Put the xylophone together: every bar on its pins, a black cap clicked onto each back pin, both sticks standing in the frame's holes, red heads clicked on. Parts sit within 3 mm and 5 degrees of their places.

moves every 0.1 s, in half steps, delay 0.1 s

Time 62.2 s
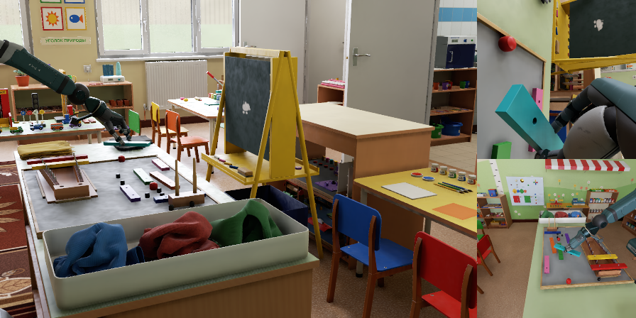C514 R399600712551583477540500592015t514525624i515566625m506544563e294512654

B567500501
B570500501
B573500500
B574500500
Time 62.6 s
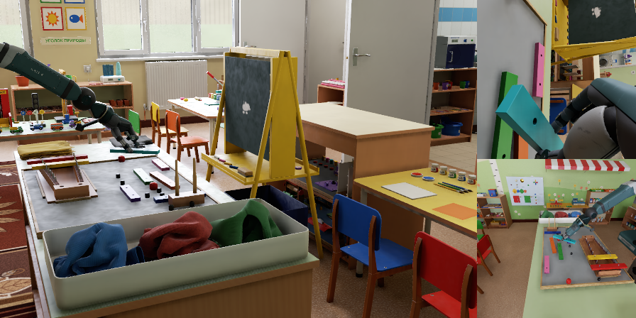C514 R412600683551583479540499592015t514525624i515566625m506544563e307513630

B573500499
B571500499
B568500499
B563500499
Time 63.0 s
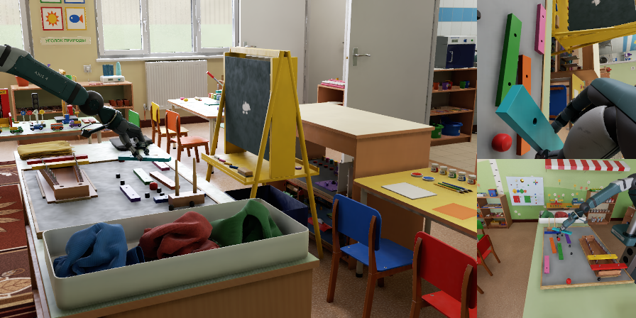C514 R425600658551583479539500592015t514525624i515566625m506544563e321514604

B556500499
B549500499
B540500498
R490500515t502519495 B532500499
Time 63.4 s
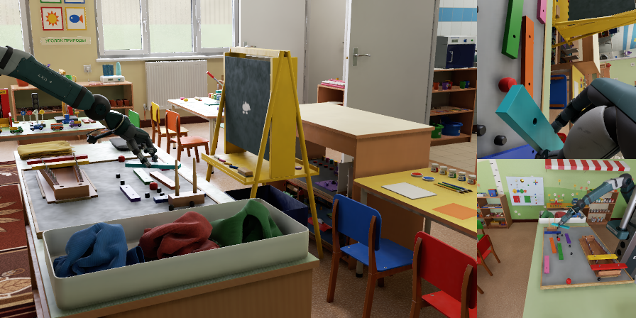C514 R435600639551583479539500592015t514525624i515566625m506544563e330515585

B522500500
B511500500
B503500503
B500500511
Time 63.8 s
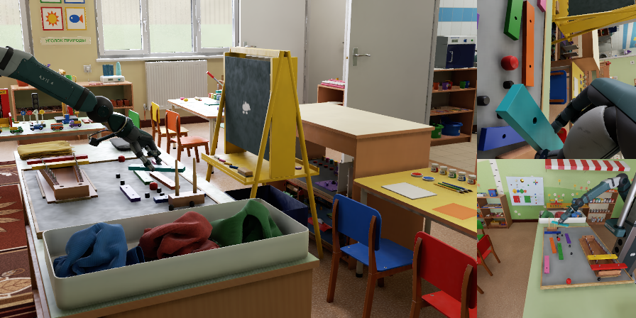C514 R437600634551583479539500592015t515525624i515566625m506544563e332515580

B500500522
R492502514 B500500534
B500500544
R489502516 B500500554
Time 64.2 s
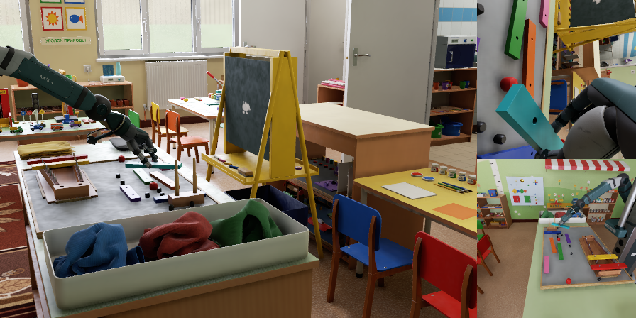C514 R430600647553583483531500595015t515525624i515566625m506544563e331515585

R489500516 B500500563
B500500570
B500500576
B500500580
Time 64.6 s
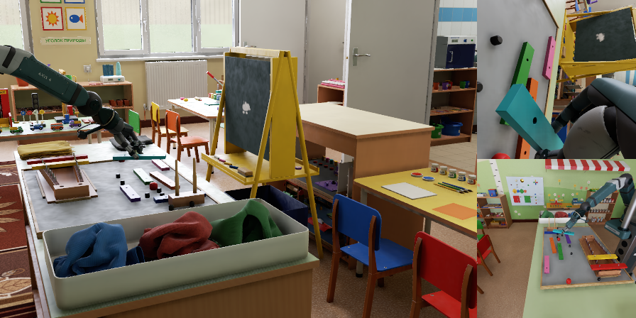C514 R412600675555583493512500599015t515525624i515566625m506544563e326515595

R486502513 B500500584
B500500585
B500500584
B500500582
